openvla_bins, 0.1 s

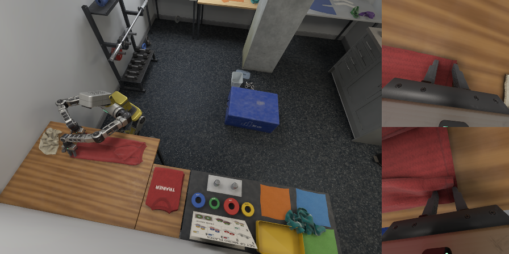R -1086 81 1668, -3 49 87, -99 -13 4, 34. L -1113 265 1558, -10 81 58, -99 -14 3, 34. Base. Camera 2361, 2 -48 -87

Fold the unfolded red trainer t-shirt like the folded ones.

128 128 128 128 128 128 80 128 129 128 128 128 128 86 128 128 128
